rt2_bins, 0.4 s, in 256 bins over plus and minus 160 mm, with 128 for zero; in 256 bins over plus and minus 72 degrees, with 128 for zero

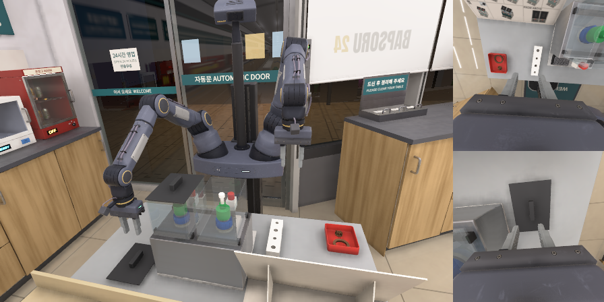R 622 -276 880, -1 0 -100, 0 -100 0, 40. L 454 276 1102, 0 0 -100, -1 -100 0, 44. Base. Camera 1234 289 1460, -89 -27 -37, -26 96 -7

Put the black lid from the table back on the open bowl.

0 129 119 83 128 128 128 163 128 128 128 128 128 128 154 128 128 128
